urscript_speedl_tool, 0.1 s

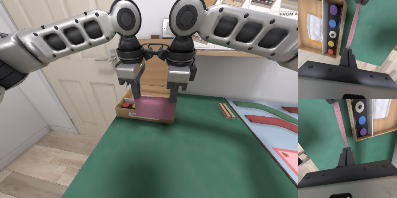R 79 178 278, 3 99 14, 20 -14 97, 2. L -42 178 303, 4 99 15, -20 15 -97, 2. Base. Head 3 33. Camera 366, 0 55 84, 100 0 0

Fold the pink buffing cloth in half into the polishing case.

speedl(in_tool([0.020, 0.005, -0.004, 0.00, 0.00, 0.00]), a=5) # right
rq_move(246) # right
speedl(in_tool([-0.019, -0.005, -0.007, 0.00, 0.00, 0.00]), a=5) # left
rq_move(250) # left
set_base([0.000, 0.000, 0.00])
set_head([0.00, 0.00])
